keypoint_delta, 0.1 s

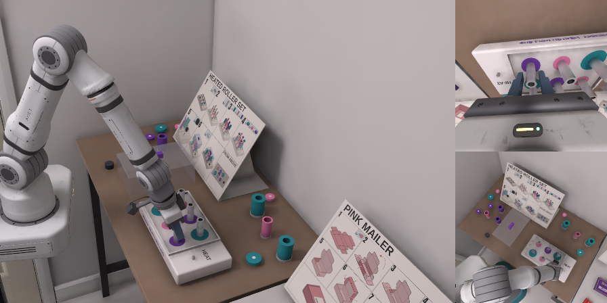R -89 1001 1085, 25 96 12, -44 0 90, 32. Base. Camera 1085, 3 56 83, 100 -5 0

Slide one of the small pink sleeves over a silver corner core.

R502466500508500487494500515 B500500500
